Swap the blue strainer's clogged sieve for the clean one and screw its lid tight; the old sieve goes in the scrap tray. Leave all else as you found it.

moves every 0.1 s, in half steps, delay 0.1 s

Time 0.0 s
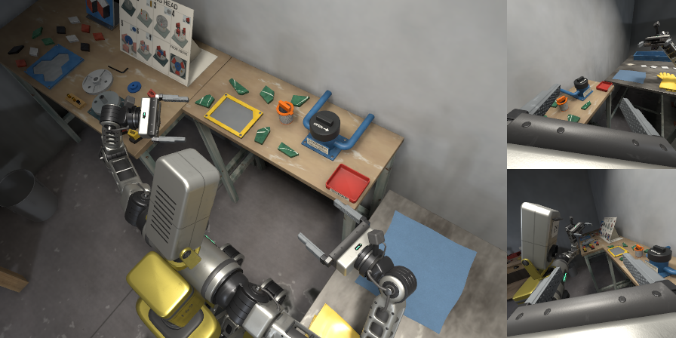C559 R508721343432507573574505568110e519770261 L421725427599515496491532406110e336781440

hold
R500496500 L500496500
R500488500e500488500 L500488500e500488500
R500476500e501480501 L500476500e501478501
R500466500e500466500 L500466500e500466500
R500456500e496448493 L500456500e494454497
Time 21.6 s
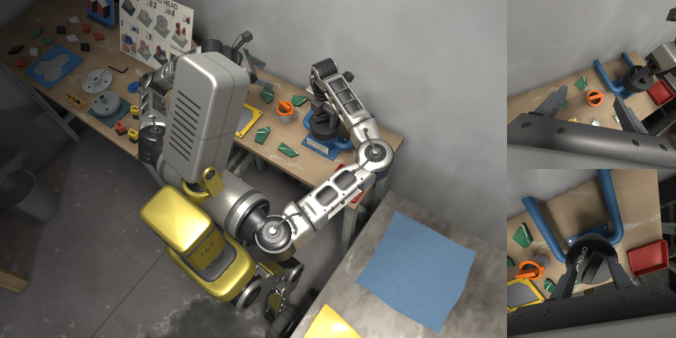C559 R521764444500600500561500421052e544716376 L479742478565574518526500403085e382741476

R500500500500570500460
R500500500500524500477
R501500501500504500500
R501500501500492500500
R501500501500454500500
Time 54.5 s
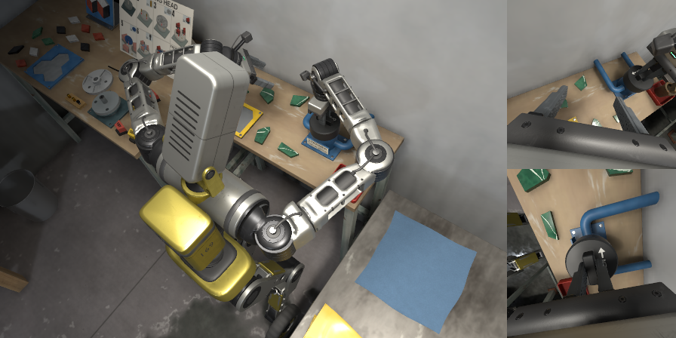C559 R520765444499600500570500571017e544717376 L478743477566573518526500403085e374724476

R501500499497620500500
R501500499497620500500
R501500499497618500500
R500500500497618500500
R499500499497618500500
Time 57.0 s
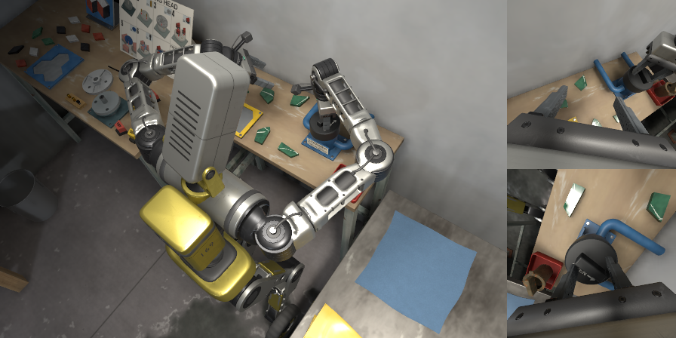C559 R521765444499600500483500598052e544718376 L478743477566573518526500403085e374725476

R500500500500476500475
hold
hold
hold
R497500500500550500500
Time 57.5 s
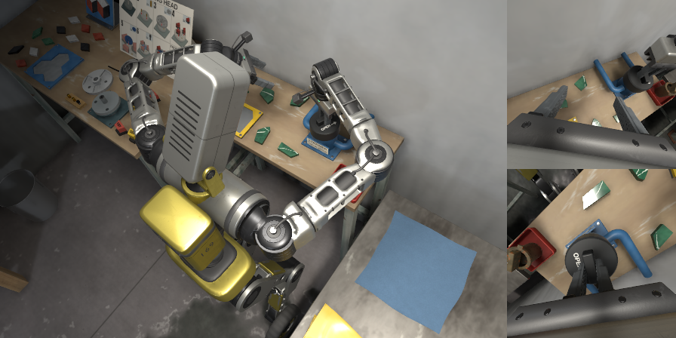C559 R521765444499600500454500589017e544718376 L478743477566573518526500403085e374725476

R497500500500600500500
R497502500500618500500
R497502500500620500500e500492500
R499500501499620499500
R499502501499620499500
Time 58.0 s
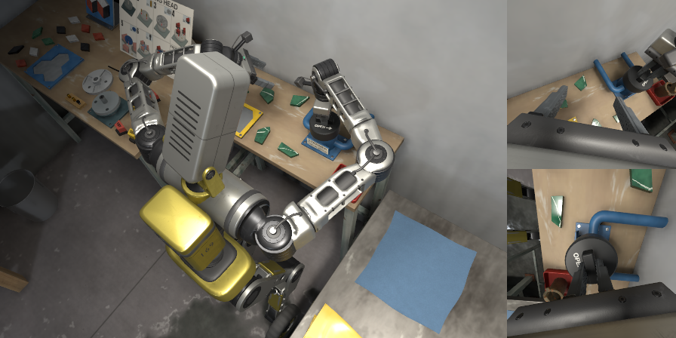C559 R521765444500600500543500590017e544717376 L479743477566573518526500403085e374724476

R499502501500620500500
R499502501500620500500
R500502503499620501500
R500502503499620501500
R500502503497620500500
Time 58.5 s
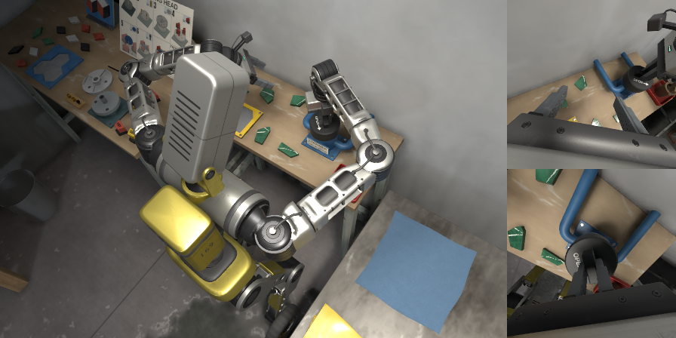C559 R521765444500600500600500501017e544716376 L478743477566573518526500403085e374724476

R500502503497620500500
R501502504500620500500
R501502504500612500528e499488499
R503500503500570500500
R501500501500526500500
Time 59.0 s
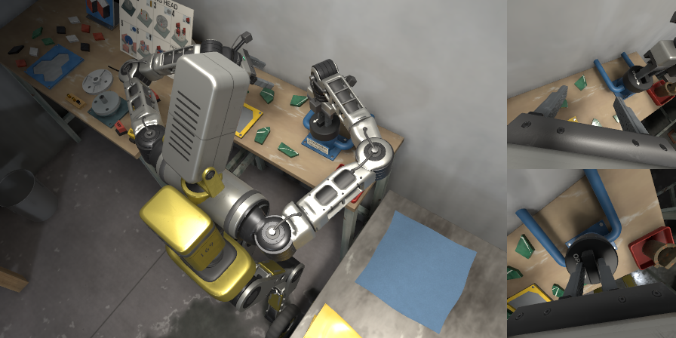C559 R520765444500600500551500414041e544715376 L478743477566573518526500403085e374725476

hold
R500500500500492500525
R500500500500450500500
R500500500500406500500
R500500500500386500500
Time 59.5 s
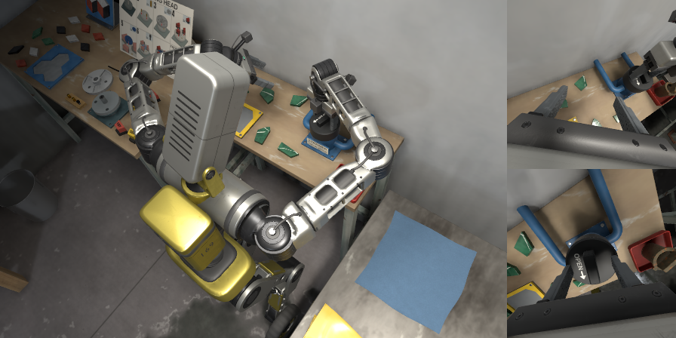C559 R521765444500600500568500426070e544715376 L478743478566573518526500403085e374725476

R500500500500382500500
R500500500500382500500
R500500500500382500500
R500500500501382501500
R500500500501382501500
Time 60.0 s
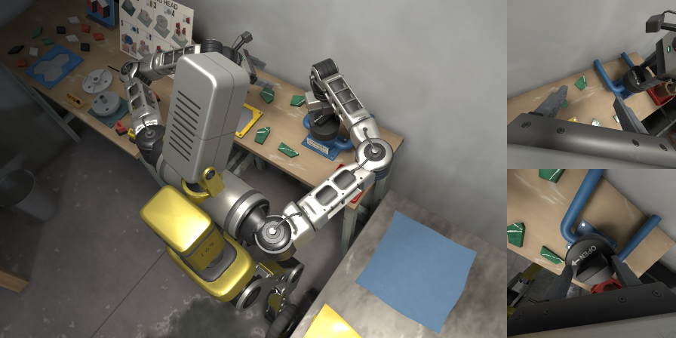C559 R521765444500600500596500528070e544716376 L478743477566573518526500403085e374725476

R500500500500382500500
R500500500500382500500
R500500500500382500500
R501500499500382500482
R500500500501382501500
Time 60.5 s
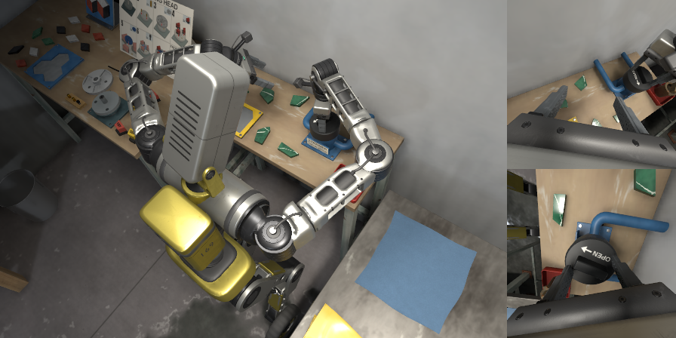C559 R521765444500600499516501599068e544717376 L478743477566573518526500403085e374725476

R500500500501390501460
R500500500500432500460
R500500500500476500477
hold
R499500501500508500500
